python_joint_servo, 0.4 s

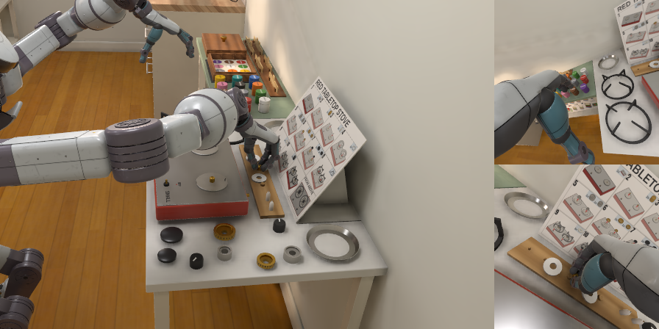R joints 142 20 -108 84 -109 60 -112, 910 52 33, 0 0 -100, 100 9 0, 4, tips 22 45 153, 34 70 154, 9 70 155. L joints 129 76 -59 121 73 -100 57, 643 415 244, 1 0 -100, -94 -34 -1, 119, tips 22 29 142, 30 -145 144, 6 -145 145. Torso joints 268. Base. Camera 576 -1195 843, 19 82 -53, 98 -18 8
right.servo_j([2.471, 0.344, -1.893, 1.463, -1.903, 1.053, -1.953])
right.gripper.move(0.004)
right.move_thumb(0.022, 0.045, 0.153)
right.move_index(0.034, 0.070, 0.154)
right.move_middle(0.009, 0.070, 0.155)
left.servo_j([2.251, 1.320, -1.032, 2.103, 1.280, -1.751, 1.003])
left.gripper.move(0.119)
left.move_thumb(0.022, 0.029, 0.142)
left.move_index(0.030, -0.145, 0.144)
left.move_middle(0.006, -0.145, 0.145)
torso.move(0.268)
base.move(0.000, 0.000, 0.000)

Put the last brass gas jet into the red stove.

right.servo_j([2.498, 0.355, -1.873, 1.485, -1.874, 1.069, -1.987])
right.gripper.move(0.000)
right.move_thumb(0.022, 0.053, 0.150)
right.move_index(0.033, 0.066, 0.153)
right.move_middle(0.009, 0.066, 0.153)
left.servo_j([2.251, 1.320, -1.032, 2.104, 1.281, -1.752, 1.003])
left.move_thumb(0.022, 0.030, 0.142)
left.move_middle(0.006, -0.146, 0.145)
